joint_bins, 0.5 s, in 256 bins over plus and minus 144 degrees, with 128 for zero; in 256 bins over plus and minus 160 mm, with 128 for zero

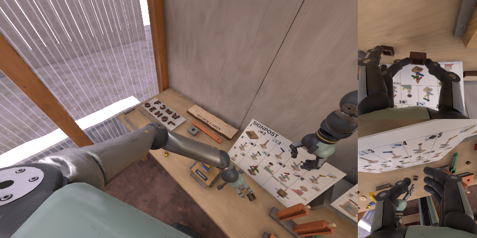R joints 109 41 -128 83 -70 15 -105, 583 -358 288, -3 -5 -100, -57 -82 6, 27, tips 0 -23 145, 23 22 146, 0 22 146, -23 22 147. L joints 59 3 -104 75 -33 -34 10, 498 -166 61, 33 -37 -87, 70 71 -3, 29, tips 0 24 145, 23 -77 145, 0 -22 146, -23 -78 145. Torso joints 927. Base. Camera 131 27 834, 64 26 -73, 37 -93 0

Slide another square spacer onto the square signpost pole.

128 128 128 128 128 128 128 55 128 128 128 128 128 128 128 128 128 128 128 128 131 133 133 139 118 123 137 28 128 128 128 128 128 128 128 128 128 128 128 128 128 128 128 128
